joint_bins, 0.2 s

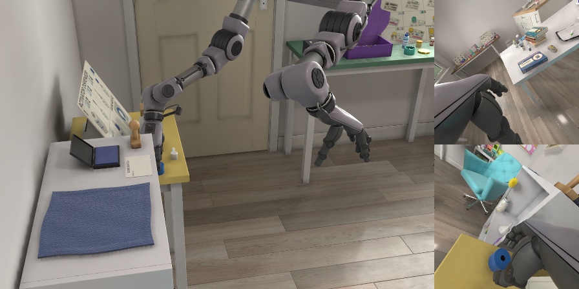R joints 28 4 51 32 -52 -52, 588 -237 781, 0 0 -100, 80 61 0, 55, tips 15 12 124, 24 81 125, 5 82 125, -11 40 66, -27 38 60. L joints 66 7 20 -22 -113 137, 589 424 1050, 3 1 -100, 84 -55 2, 96, tips 15 12 123, 26 -105 124, 5 -106 125, -16 -106 122, -40 -102 103. Torso joints 643. Base. Camera 1532 889 1649, -65 -59 -48, -67 74 -1

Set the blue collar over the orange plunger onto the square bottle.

132 128 117 131 134 123 130 128 132 128 128 125 128 128 125 128 128 128 128 128 128 128 128 128 128 128 128 128 255 128 128 128 128 128 128 128 128 128 128 128 128 128 128 128 128 128 128 128
